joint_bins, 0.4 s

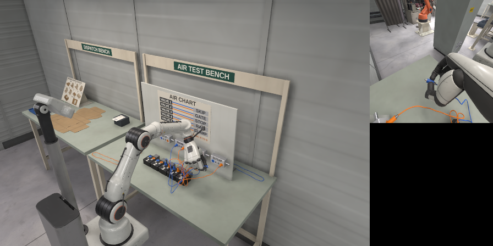R joints -5 33 79 -71 108 137, 667 -127 1066, 35 -37 -86, -84 -54 -11, 0, tips 25 52 154, 26 79 156, 9 65 89, -14 62 79, -32 60 72. Torso joints 547. Base. Camera -395 -867 2063, 68 57 -46, 64 -77 -2

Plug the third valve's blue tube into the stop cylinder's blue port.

118 122 144 118 100 113 0 128 128 128 128 128 128 128 128 128 128 128 128 128 128 128 128 128 128 128
